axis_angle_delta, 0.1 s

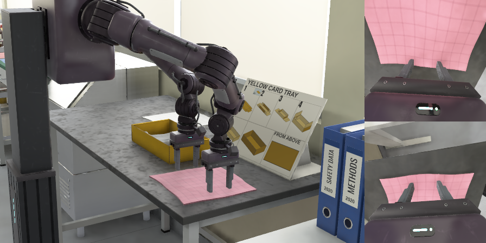R 426 -215 832, 0 0 -100, -100 -1 0, 60. L 423 2 832, 0 1 -100, -100 0 0, 60. Base. Camera -441 -1641 1523, 44 85 -28, 89 -46 0

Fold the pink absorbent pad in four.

right position: 0.0 0.0 -1.1; rotation: 0.20 0.20 -0.96 0.5
left position: 0.0 0.0 -1.1; rotation: -0.76 -0.65 0.05 0.2
base: 0.0 0.0 0.0
